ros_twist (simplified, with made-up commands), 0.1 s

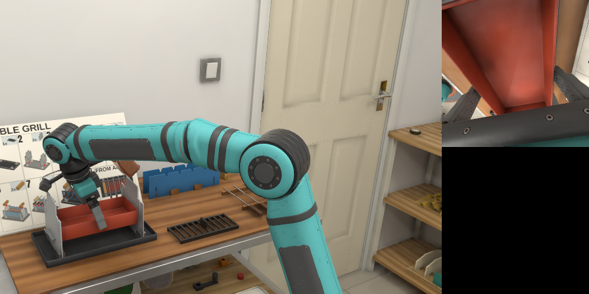R 696 368 87, 1 -30 -96, 100 5 0, 110. Camera -498 699 742, 81 -48 -35, -50 -87 6

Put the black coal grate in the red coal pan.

twist: {linear: {x: -0.012, y: -0.014, z: 0.142}, angular: {x: 0.06, y: 0.01, z: 0.31}}
gripper: {position: 0.110}
